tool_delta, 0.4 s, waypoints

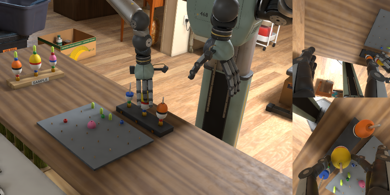R 57 722 1393, 14 99 -2, -4 -1 -100, 48, tips 0 -35 145, 23 93 137, 0 31 146, -23 90 139. L 249 498 1084, 0 100 0, -82 0 57, 126, tips 0 76 145, 23 -74 147, 0 -74 147, -23 -74 147. Base. Camera 844, 4 46 88, 100 -8 0

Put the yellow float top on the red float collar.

R500500500500500500502t500499500i500500500m500501500r500501499 L500500500 B500500500
